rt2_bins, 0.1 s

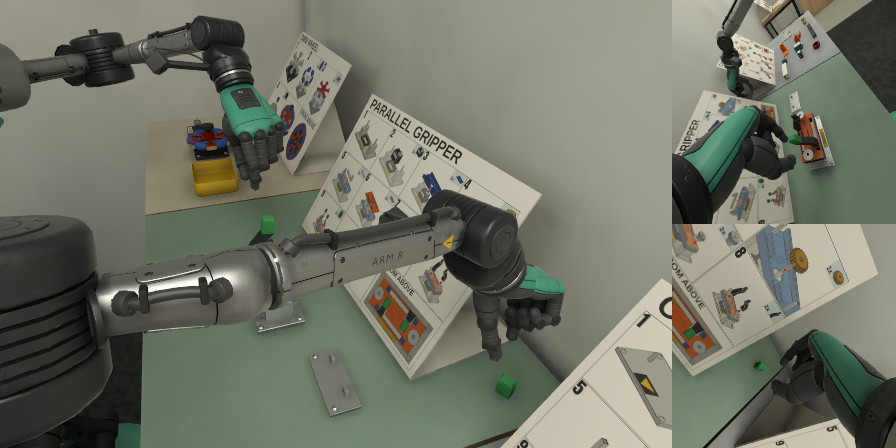R 721 -289 935, 8 -20 -98, 90 44 -2, 15, tips 15 26 124, 16 67 125, 6 44 74, -10 41 66, -21 39 60. L 480 65 1014, 1 -4 -100, -25 97 -4, 12, tips 15 -28 124, 15 -66 125, 6 -43 73, -10 -40 64, -21 -39 58. Base. Camera 405 -578 1342, 27 79 -55, 95 -32 2

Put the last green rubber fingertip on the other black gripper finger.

0 134 128 116 127 127 128 216 128 128 128 128 128 128 128 128 128 128 128 128 128 128 128 123 143 128 128 128 145 224 128 128 128 128 128 128 128 127 129 128 128 128 128 128 128 128 128 128
